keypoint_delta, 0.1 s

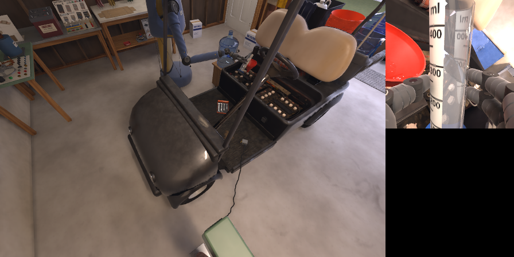R 639 1112 1802, 83 23 -50, -26 -64 -72, 50, tips 0 -39 176, 15 34 178, -15 34 178. Base. Camera 1822, 0 81 59, 100 0 0

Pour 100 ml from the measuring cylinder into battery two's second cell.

R501505501485505478501513508t500526492i500478494m500476493 B500500500
